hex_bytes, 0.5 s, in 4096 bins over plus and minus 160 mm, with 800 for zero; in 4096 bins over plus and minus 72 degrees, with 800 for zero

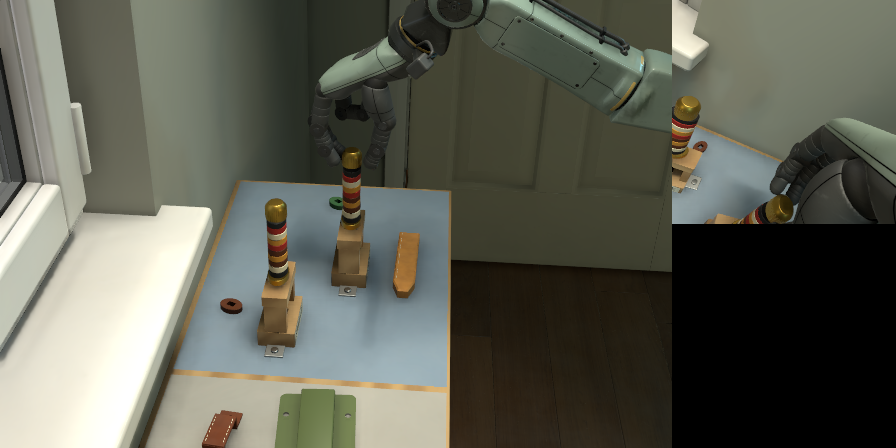R 21 624 1137, 0 100 0, -92 0 39, 28, tips 19 32 149, 31 79 150, 8 80 150, -13 48 78. Camera 813, 0 54 84, 100 0 0

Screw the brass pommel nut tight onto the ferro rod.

7F38008008097FE420C188008008007F37FF8008008008008007FF80C
